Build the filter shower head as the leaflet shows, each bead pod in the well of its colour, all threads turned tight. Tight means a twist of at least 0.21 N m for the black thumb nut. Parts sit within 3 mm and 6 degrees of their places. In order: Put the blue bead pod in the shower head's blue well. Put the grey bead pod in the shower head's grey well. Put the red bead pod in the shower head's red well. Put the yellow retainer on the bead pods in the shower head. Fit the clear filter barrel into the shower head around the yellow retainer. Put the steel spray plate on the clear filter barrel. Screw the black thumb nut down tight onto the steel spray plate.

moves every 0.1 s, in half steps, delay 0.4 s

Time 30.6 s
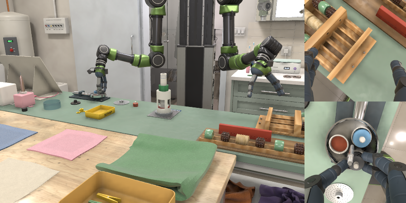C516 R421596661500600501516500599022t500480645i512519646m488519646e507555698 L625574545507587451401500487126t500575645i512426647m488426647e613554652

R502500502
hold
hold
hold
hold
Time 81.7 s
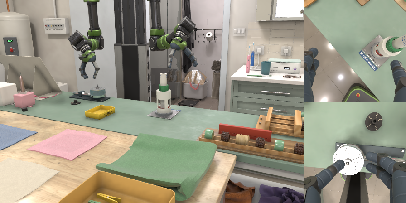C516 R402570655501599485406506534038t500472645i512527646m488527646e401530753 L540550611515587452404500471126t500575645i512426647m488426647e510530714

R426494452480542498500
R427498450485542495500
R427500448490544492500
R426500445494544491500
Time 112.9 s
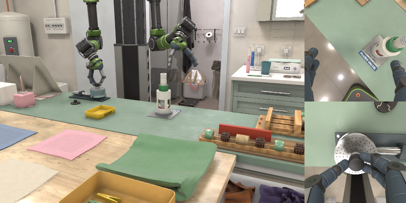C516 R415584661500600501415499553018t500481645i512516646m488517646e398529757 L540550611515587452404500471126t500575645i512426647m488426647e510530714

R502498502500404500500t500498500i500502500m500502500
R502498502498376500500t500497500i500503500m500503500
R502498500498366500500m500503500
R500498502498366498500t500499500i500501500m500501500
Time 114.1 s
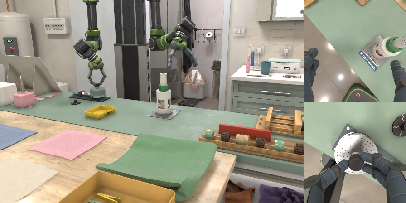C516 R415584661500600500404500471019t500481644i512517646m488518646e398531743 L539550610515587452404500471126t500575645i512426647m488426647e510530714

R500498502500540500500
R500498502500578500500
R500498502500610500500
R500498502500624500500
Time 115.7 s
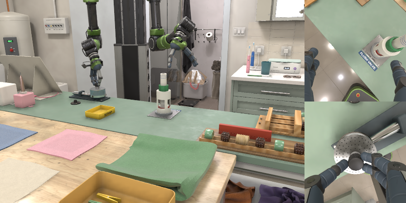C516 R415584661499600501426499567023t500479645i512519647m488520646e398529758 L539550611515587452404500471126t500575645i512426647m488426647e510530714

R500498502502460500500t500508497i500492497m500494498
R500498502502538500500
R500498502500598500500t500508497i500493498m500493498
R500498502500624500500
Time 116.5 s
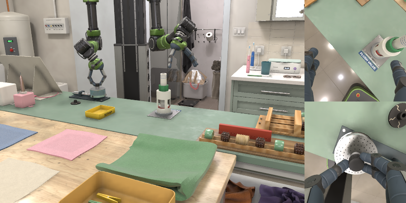C516 R415584661499600500401499515018t500481644i512517646m488518646e398530752 L540550610515587452404500471126t500575645i512426647m488426647e510530714

R502496502496540499500t500502499i500499499m500499499
R502498502498462500500t500499500i500501500m500501500
R502498502500404500500t500498500i500502500m500502500
R502498502500376500500t500498500i500503500m500503500
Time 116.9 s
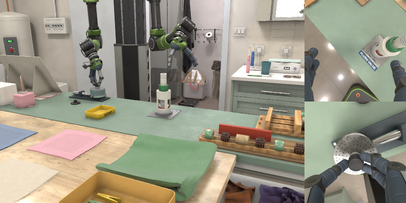C516 R415584661500600501441499581018t500481645i512516646m488517646e396528761 L540550611515587452404500471126t500575645i512426647m488426647e510530714

R502498500498368498500m500503500
R500498502498366498500i500500501m500501500
R500498502500372498500t500504499i500496499m500497499
R500498502500390500500t500507498i500493498m500494499
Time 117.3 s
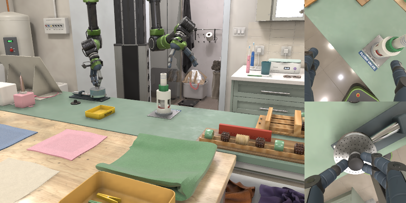C516 R415584661499600501426499567023t500479645i512519646m488519646e398529758 L539550611515587452404500471126t500575645i512426647m488426647e510530714

R500498502500460500500t500509497i500492497m500492498
R500498502502538500500
R500498502502598500500
R500498502500624500500t500507498i500495499m500493498
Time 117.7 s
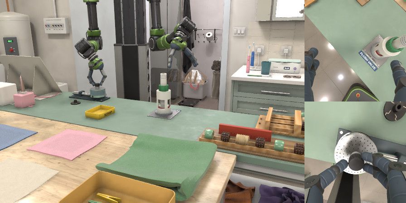C516 R415584661500600499400500494022t500480645i512519647m488519646e398530746 L540550610515587452404500471126t500575645i512426647m488426647e510530714

R500498502498632500500
R498498502498634500500
R500498502498628500500
R500498502498608500500t500506499i500496499m500495499
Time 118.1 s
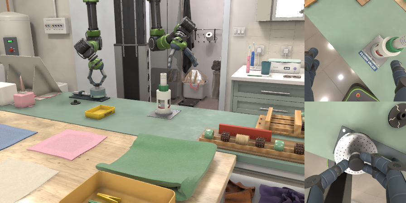C516 R415584661499600501401499515019t500481644i512517646m488518646e398530752 L540550610515587452404500471126t500575645i512426647m488426647e510530714

R502498502496540499500t500502500i500499500m500499500
R502498502498464500500t500499500i500501500m500501500
R502500502498404500500t500498500i500502500m500502500
R502500502500376500500
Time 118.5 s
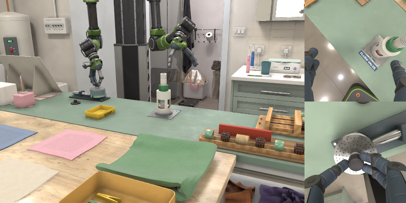C516 R415584661500600501441499581019t500481644i512516646m488518646e396528761 L540550611515587452404500471126t500575645i512426647m488426647e510530714

R502498502498366500500
R500498502498366498500t500503500i500498500m500498500
R500498502500372498500i500497499
R500498502500392498500t500506498i500494498m500495499
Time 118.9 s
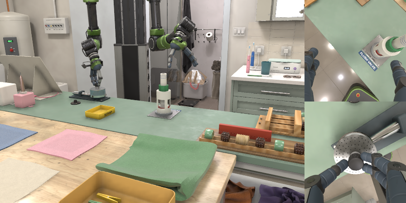C516 R415584661500600501426499567023t500479645i512519647m488520646e398529758 L539550611515587452404500471126t500575645i512426647m488426647e510530714

R500498502500460500500t500508497i500492497m500494498
R500498502500538500500i500493498
R500498502502598500500t500508497i500493498m500493498
R500496502500624500500
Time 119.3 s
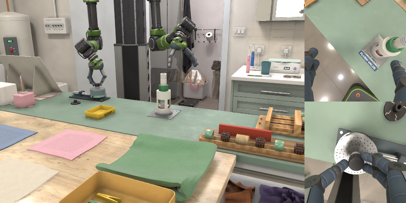C516 R415584661500600500400500494021t500480645i512519647m488519646e398530746 L540550610515587452404500471126t500575645i512426647m488426647e510530714

R500498502500632500500
R498498502498634500500
R500498502498628500500
R500496502496610499500t500506499i500496499m500495499
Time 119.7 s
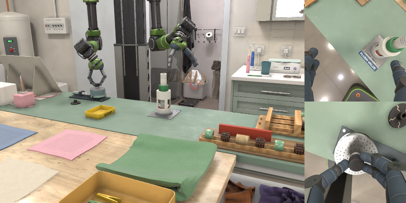C516 R415584661500600500401499515018t500481644i512517646m488518646e398530752 L540550610515587452404500471126t500575645i512426647m488426647e510530714

R502496502496540499500t500502500i500499500m500499500
R502496502498464500500t500499500i500501500m500501500
R502498502500404500500t500498500i500502500m500502500
R502498502500376500500t500498499i500502499m500503499
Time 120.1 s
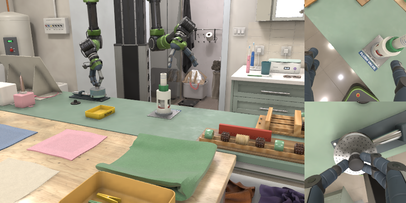C516 R415585661500600501441499581018t500481644i512516646m488517646e396528761 L540550610515587452404500471126t500575645i512426647m488426647e510530714

R502498500498366498500i500502500m500502500
R500498502498366498500t500499500i500501500
R500498502500372498500t500503500i500497500m500497500
R500498502500384500500t500507499i500494499m500494499
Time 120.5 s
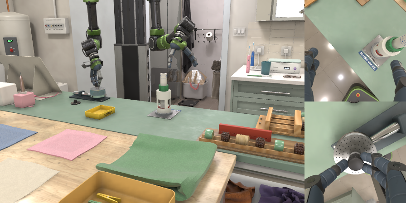C516 R415584661499600501426499567023t500479645i512518646m488519646e398529758 L539550611515587452404500471126t500575645i512426647m488426647e510530714

R500498502500422500500t500509497i500493498m500492498
R500498502500460500500t500507498i500494498
Rt500507498i500493498m500493498
R500498502502498500500
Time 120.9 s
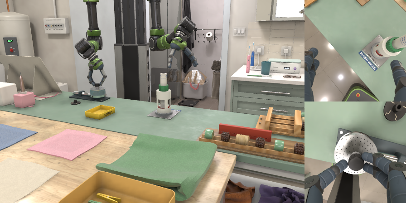C516 R415584661500600500400500494022t500479645i512519646m488519646e398530745 L540550610515587452404500471126t500575645i512426647m488426647e510530714

Ri500494498
Rt500507498
R500498502500506500500
R500498502500538500500
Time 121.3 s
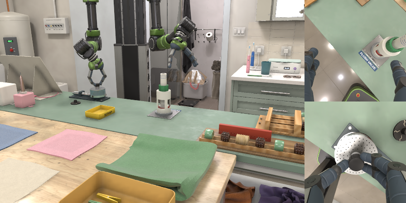C516 R415584661500600499405500468019t500481644i512517646m488518646e398531742 L540550610515587452404500471126t500575645i512426647m488426647e510530714

R500498502500578500500
R500498502498610500500
R500498502498626500500
R500498502498632500500
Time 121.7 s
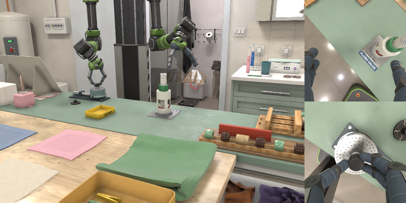C516 R415584661500600500404500471019t500481644i512517646m488518646e398531743 L540550610515587452404500471126t500575645i512426647m488426647e510530714

R500498502498634500500
R500498502498628500500
R500498502498608500500t500506498i500496499m500495498
R500498502498538500500t500502500i500499500m500498500
